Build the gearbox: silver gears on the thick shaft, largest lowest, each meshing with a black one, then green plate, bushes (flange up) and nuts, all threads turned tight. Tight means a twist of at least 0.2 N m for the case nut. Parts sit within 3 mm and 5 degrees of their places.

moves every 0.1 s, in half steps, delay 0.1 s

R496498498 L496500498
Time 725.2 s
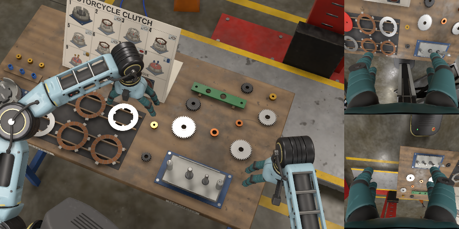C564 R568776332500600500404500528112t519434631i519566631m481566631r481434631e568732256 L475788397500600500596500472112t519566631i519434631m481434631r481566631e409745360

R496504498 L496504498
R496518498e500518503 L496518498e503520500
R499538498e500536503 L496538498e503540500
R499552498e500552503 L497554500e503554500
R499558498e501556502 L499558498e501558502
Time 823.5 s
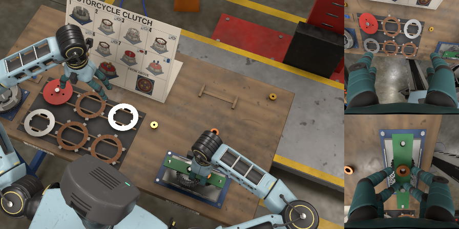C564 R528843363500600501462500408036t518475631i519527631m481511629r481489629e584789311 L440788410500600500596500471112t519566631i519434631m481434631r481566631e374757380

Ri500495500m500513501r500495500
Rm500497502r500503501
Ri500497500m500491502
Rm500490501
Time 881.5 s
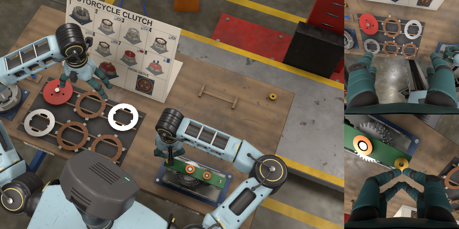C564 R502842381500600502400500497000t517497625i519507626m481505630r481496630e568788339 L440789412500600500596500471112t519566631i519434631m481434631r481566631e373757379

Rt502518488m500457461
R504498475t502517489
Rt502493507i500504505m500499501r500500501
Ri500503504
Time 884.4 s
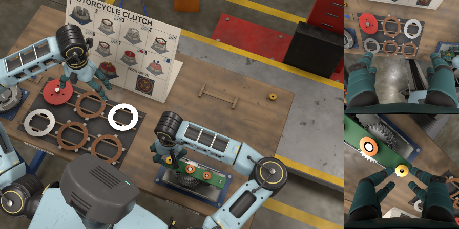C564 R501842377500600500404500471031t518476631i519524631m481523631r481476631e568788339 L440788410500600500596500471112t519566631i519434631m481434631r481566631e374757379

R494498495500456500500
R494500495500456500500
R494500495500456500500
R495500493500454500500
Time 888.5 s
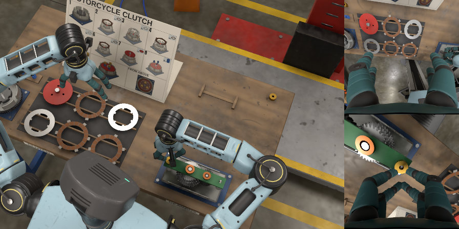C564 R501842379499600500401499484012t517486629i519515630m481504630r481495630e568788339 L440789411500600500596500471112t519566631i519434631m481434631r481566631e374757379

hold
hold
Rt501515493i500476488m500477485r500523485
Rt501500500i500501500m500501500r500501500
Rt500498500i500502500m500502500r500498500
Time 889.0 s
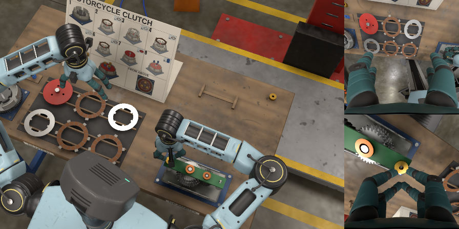C564 R502842379500600501400500491013t516486629i519515630m481505630r481495630e568788339 L440788411500600500596500471112t519566631i519434631m481434631r481566631e374757379

Rt500496500i500503500m500504500r500496500
Rt501492500i500507500m500513500r500486500
Rt501491501i500507500m500515501r500485501
Rt502491501i500507500r500487501
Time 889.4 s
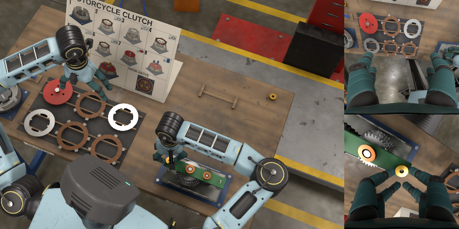C564 R502842377500600500400500491025t516480630i519521631m481510630r481490630e568788339 L440788410500600500596500471112t519566631i519434631m481434631r481566631e374757379

R500500500t501498501i500501500
Rt501502500i500498500m500504500r500496500
Rt501504500
hold
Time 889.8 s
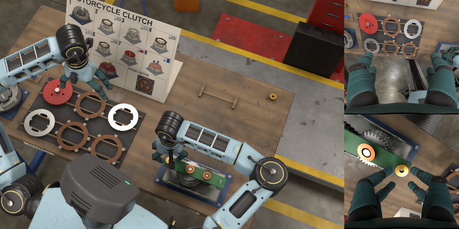C564 R502842377500600500400500491034t518475631i519525631m481522631r481477631e568788339 L440788410500600500596500471112t519566631i519434631m481434631r481566631e374757379

hold
hold
R507476500501496502500
R520456503501486502500t500504500i500496500m500495500r500505500
R554456513501462502500
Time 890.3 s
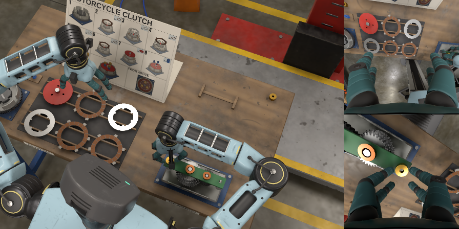C564 R502841377500600500400500490031t519477631i519524631m481523631r481477631e568788339 L440788410500600500596500471112t519566631i519434631m481434631r481566631e374757379

R588476523500436500500i500496500r500505500
R615498531500416500500t500504500i500496500m500495500r500505500
R628512534502408499500i500496500
R630518535502404499500t500499500i500499500m500499500r500501500
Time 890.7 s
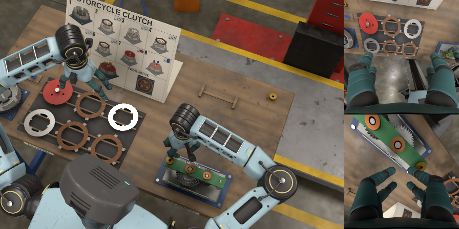C564 R515836381499600500408499460022t519481631i519519631m481518631r481482631e574786332 L440788410500600500596500471112t519566631i519434631m481434631r481566631e374757379

R630520535500404497500t500507498i500488496m500488496r500512496
R630518535502404496500t500502500i500498500m500499500r500501500
R632520536502404496500t500508498i500489496m500488496r500512496
R632520536503404498500t500497501i500503501m500503501r500497501
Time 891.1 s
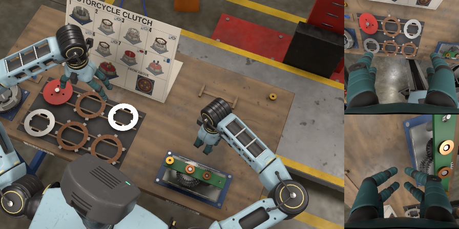C564 R537839387498600500444499417010t519486630i519512629m481511629r481489629e579788323 L440788410500600500596500471112t519566631i519434631m481434631r481566631e374757379

R630520535502404499500t500498501i500503501m500504501r500496501e506500488
R630520535502404499500i500505502e503500493
R630518535503404498500i500503502e500498503
R632520536503404498500m500502501r500498501
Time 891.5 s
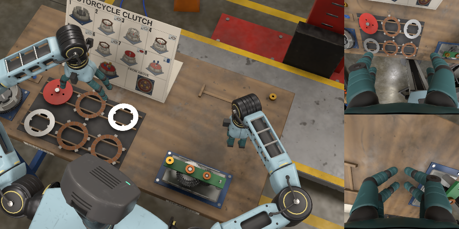C564 R559843393498600499498499400013t519484631i519514630m481513630r481487630e581789320 L440788410500600500596500471112t519566631i519434631m481434631r481566631e374757379

R630518537503404498500
R629520536502404496500
R622518533502408496500
R603516527502422496500
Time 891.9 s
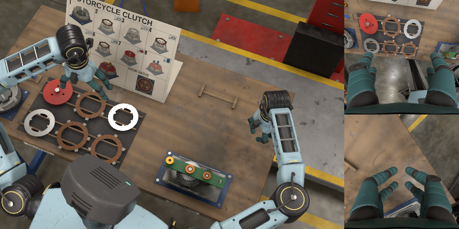C564 R582846400498600499552500415015t519484631i519515631m481515631r481485631e579789323 L440788410500600500596500471112t519566631i519434631m481434631r481566631e374757379

R580512522503440498500
R547506513503464498500
R521502505502482496500
R506500501502494496500
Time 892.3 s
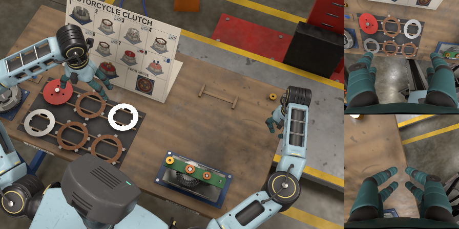C564 R597849404498600499581501441015t519484631i519515631m481516631r481484631e575790331 L440788410500600500596500471112t519566631i519434631m481434631r481566631e374757379

hold
hold
hold
hold
R496498498
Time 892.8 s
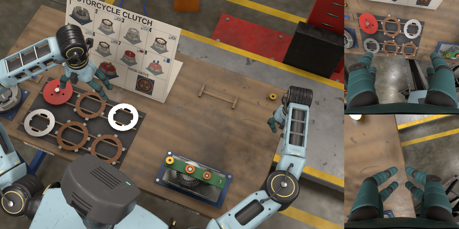C564 R598849404499600500582501443015t519484631i519515631m481516631r481484631e575791331 L440788410500600500596500471112t519566631i519434631m481434631r481566631e374757379

hold
hold
hold
hold
B506502500
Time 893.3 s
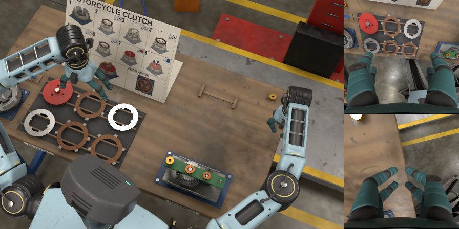C564 R598849404500600500582500443015t519484631i519515631m481516631r481484631e575791331 L440788410500600500596500471112t519566631i519434631m481434631r481566631e374757379

R496498498 B517505500
B529509500
B538511499
B545513499
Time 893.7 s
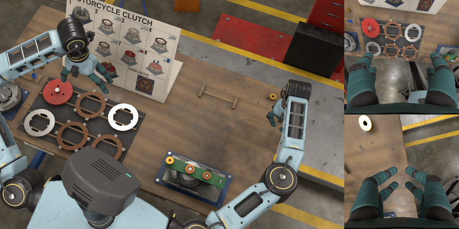C564 R598849412499600501582501443015t519484631i519515631m481516631r481484631e574791338 L440788418500600501596500471112t519566631i519434631m481434631r481566631e374757386

B548514499
B546514500
B541513500
B534511500
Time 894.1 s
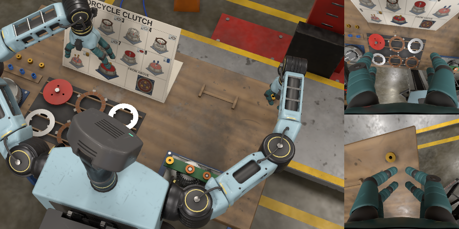C564 R598849433500600500582500443015t519484631i519515631m481516631r481484631e575791357 L441788440500600500596500471112t519566631i519434631m481434631r481566631e374757406

B524507499
B512503500
hold
R500496490
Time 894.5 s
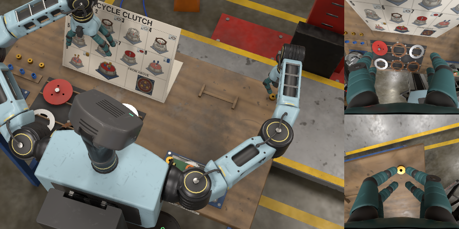C564 R598849442500600500582500443015t519484631i519515631m481516631r481484631e576790368 L440789449500600500596500471112t519566631i519434631m481434631r481566631e374757417

hold
hold
hold
hold
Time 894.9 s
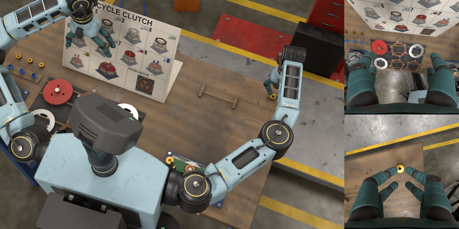C564 R598849441500600500582501443015t519484631i519515631m481516631r481484631e575790368 L441788448500600500596500471112t519566631i519434631m481434631r481566631e374757417

hold
hold
R496506498
R494516505
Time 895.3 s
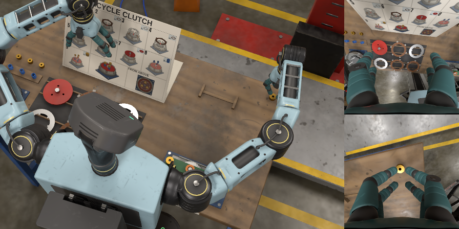C564 R598849441500600500582501443015t519484631i519515631m481516631r481484631e575790368 L441788448500600500596500471112t519566631i519434631m481434631r481566631e374757417

R494516505
hold
hold
hold
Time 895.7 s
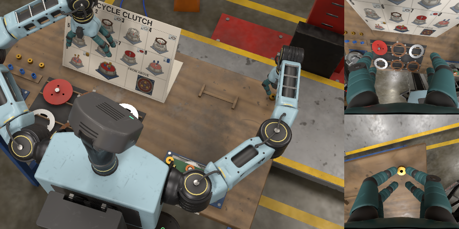C564 R598851442500600500582500443015t519484631i519515631m481516631r481484631e574791369 L441788448500600500596500471112t519566631i519434631m481434631r481566631e374757417

hold
hold
hold
R498514497499498498500
R498528497
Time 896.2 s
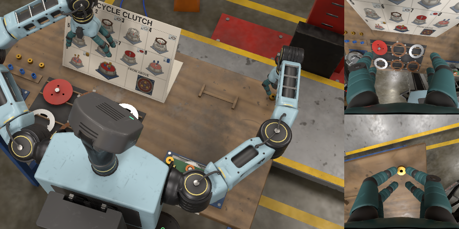C564 R598851442500600500582500443015t519484631i519515631m481516631r481484631e575791369 L441788448500600500596500471112t519566631i519434631m481434631r481566631e374757417

R498538497
R496538498
R496536498
R498532497t500504500i500495500m500495500r500505500
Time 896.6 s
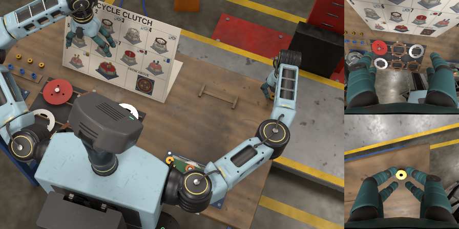C564 R598858442500600499582500443015t519484631i519515631m481516631r481484631e574794370 L441788448500600500596500471112t519566631i519434631m481434631r481566631e374757417

R498520497
Rt500504500i500495500m500495500r500505500
Rt500504500i500495500m500495500r500505500
Rt500504500i500495500m500495500r500505500
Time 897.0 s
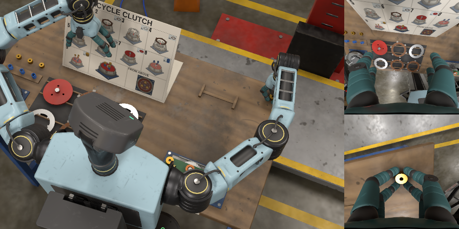C564 R597861442500600500583500444006t519488631i519511631m481511631r481489631e573796370 L441788448500600500596500471112t519566631i519434631m481434631r481566631e374757417

Rt500504500i500495500m500495500r500505500
Rt500505500i500495500m500495500r500505500
Rt500505500
Rt500503499i500494498m500494498r500506498 L499500498
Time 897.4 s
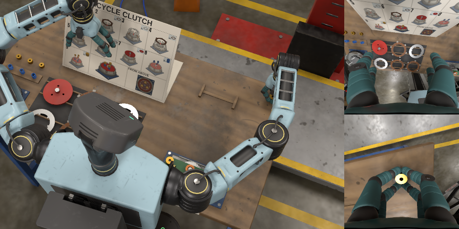C564 R597861442500600500583500444000t519492631i519507632m481507632r481493632e574795370 L441788448500600500596500471112t519566631i519434631m481434631r481566631e374757417

Rt500506497i500488495m500488495r500512495
R498496497t500509495i500484492m500484492r500516492
R497476492500496500500
R494454482500488500500
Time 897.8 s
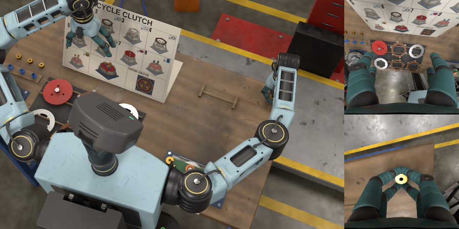C564 R597861442500600500583500444000t519494631i519505632m481504631r481495631e574795370 L441788448500600500596500471112t519566631i519434631m481434631r481566631e374757417

R485438452500466500500
R475438417500440500500
R465444390500420500500
R462452375498410501500
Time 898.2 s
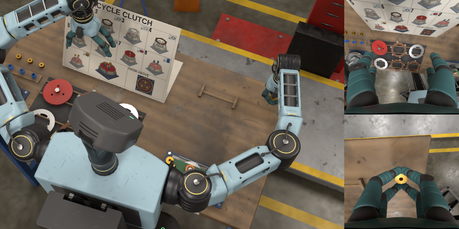C564 R595852434501600500593499464000t519494631i519505632m481503630r481496631e580792360 L441788448500600500596500471112t519566631i519434631m481434631r481566631e374757417

R459456372498406501500
R459460372497404502500m500488494
R459460372497404502500
R459460372497404502500
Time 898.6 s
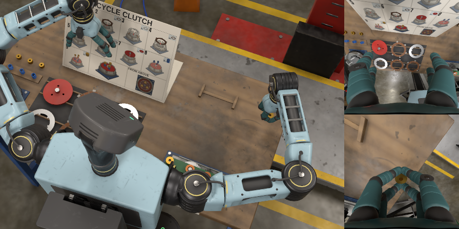C564 R588844412502600501598498518000t519494631i519505632m481503630r481496631e586789337 L441788448500600500596500471112t519566631i519434631m481434631r481566631e374757417

R459460372496404501500
R459460372496404501500
R461460373496406501500
R462462379497410502500e469498392
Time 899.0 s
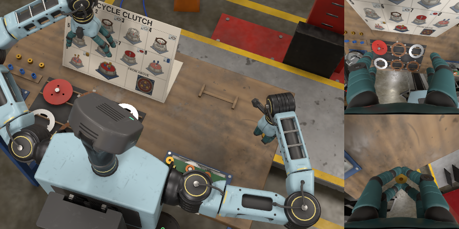C564 R582838393502600501578498563000t519494630i519505632m481503631r481496631e586787316 L441788448500600500596500471112t519566631i519434631m481434631r481566631e374757417

R467468396495422504500e469504409
R474476420497438502500e471508432
R484486450496462501500
hold
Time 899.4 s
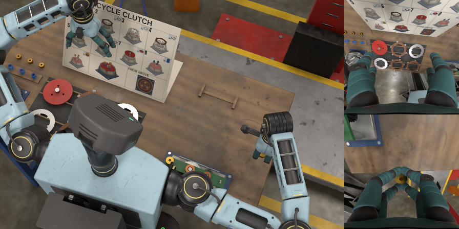C564 R577833375501600501540498591000t519494630i519505632m481503631r481496631e580788299 L441788448500600500596500471112t519566631i519434631m481434631r481566631e375757417

hold
hold
hold
hold
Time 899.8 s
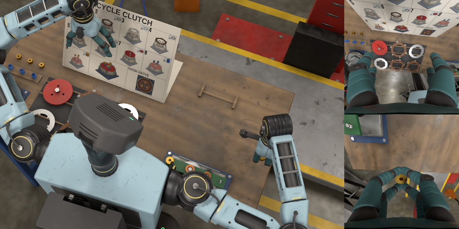C564 R576832373501600500533500594000t519494630i519505632m481503631r481496631e579788297 L441788448500600500596500471112t519566631i519434631m481434631r481566631e375758417

B497502500
B487509500
R495496496 B474518500
B463526500
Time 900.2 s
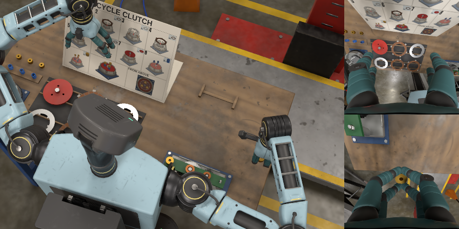C564 R574833371500600499533501594000t519494630i519505632m481504631r481496631e577788295 L439789447500600500596500471112t519566631i519434631m481434631r481566631e373758416

B457530500
B456531500
B462527500
B473519500
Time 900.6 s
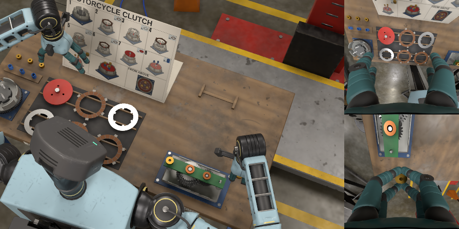C564 R555831356501600500533499594000t519494630i519505632m481504631r481496631e560788282 L419788431501600501596500471112t519566631i519434631m481434631r481566631e356758403

B487509500
hold
R508504504500500503500
R504502502
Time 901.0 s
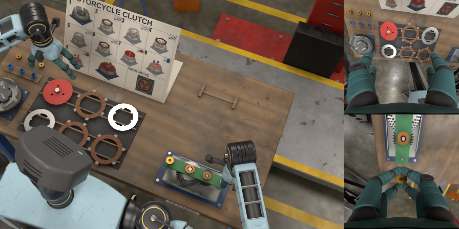C564 R550832353501600500533500594000t519494630i519505632m481504631r481496631e554788277 L415788428500600500596500471112t519566631i519434631m481434631r481566631e350758398

hold
hold
hold
hold
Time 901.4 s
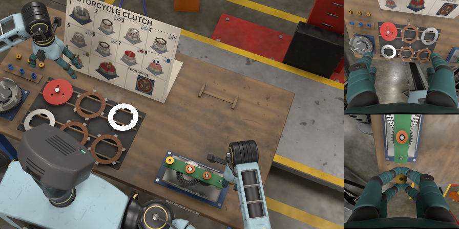C564 R551832353500600500533500594000t519494630i519505632m481504631r481496631e554788277 L416788428500600500596500471112t519566631i519434631m481434631r481566631e350758398

hold
R497506500
R496512498
R496516498
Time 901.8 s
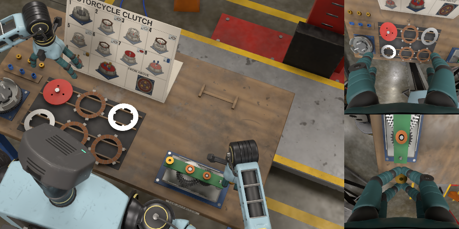C564 R551833353500600500533500594000t519494630i519505632m481504631r481496631e554788277 L416788429500600500596500471112t519566631i519434631m481434631r481566631e350758398

R497514500
hold
hold
hold
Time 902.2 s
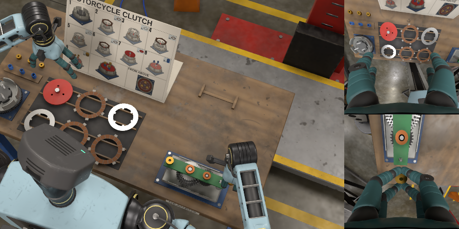C564 R551835353500600500533500594000t519494630i519505632m481504631r481496631e554788277 L416788429500600500596500471112t519566631i519434631m481434631r481566631e350758398

hold
hold
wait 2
R487504502500494500500
R475510506500486500500
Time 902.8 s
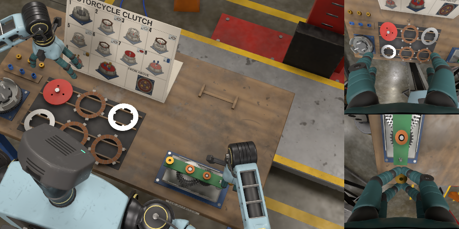C564 R551835353500600500533500594000t519494630i519505632m481504631r481496631e554788277 L416788429500600500596500471112t519566631i519434631m481434631r481566631e350758398

R463516510500478500500
R460518509500476500500
R467518509500482500500
R478518504501488502500
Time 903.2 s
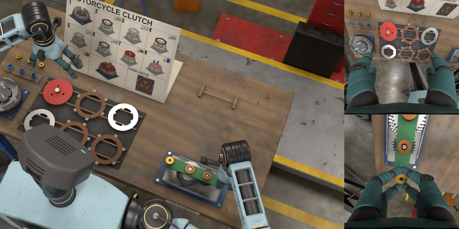C564 R546837355500600500523500597000t519494630i519505632m481504631r481496631e555788279 L416788429500600500596500471112t519566631i519434631m481434631r481566631e350758398

R490518500
R496516498
R499510498
hold
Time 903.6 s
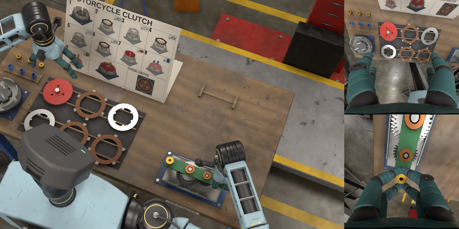C564 R543841356500600500518500598000t519494630i519505632m481504631r481496631e555787280 L416788429500600500596500471112t519566631i519434631m481434631r481566631e350758398

hold
R499502498
Rt499508497i500487494m500488494r500512495
Ri500485493m500487493r500513494
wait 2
R499500498500546500500t500509496
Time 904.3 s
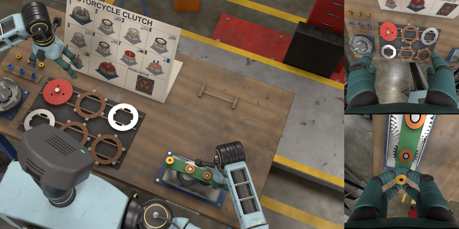C564 R543841356500600500518500598000t519494631i519505632m481504631r481496631e555787280 L416788429500600500596500471112t519566631i519434631m481434631r481566631e350758398

R499500498500590500500
R499500498500624500500
R499500498500632500500e503502500
R499500498500634500500
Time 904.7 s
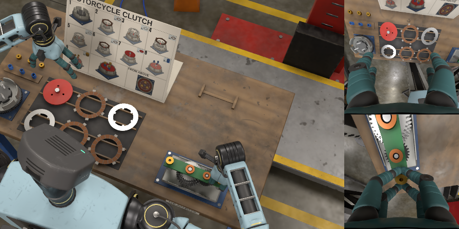C564 R543841355500600500563500577000t519494631i519505632m481504631r481497631e555787280 L416788429500600500596500471112t519566631i519434631m481434631r481566631e350758398

R499500498500636500500
R497500500500636500500
R497500500500636500500e503502500
R498500501500636500500
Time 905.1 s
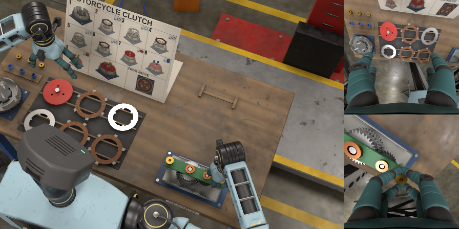C564 R543841355500600500598500518000t519494631i519505632m481504631r481498631e555787280 L416788429500600500596500471112t519566631i519434631m481434631r481566631e350758398

R500500500500636500500
R500500500500636500500
R500500500500636500500m500486493e503502500
R500500500500636500500
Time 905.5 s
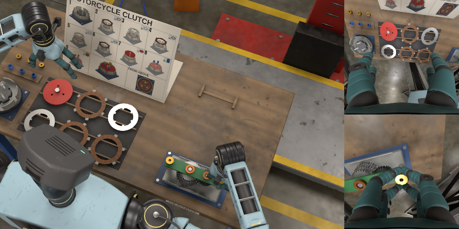C564 R543841355499600500575500434000t519494631i519505632m481505631r481498630e555787280 L416788428500600500596500471112t519566631i519434631m481434631r481566631e350758398

R500500500500636500500
R500500500499636498500
R500500500499636498500e504502502
R500500500500636500500
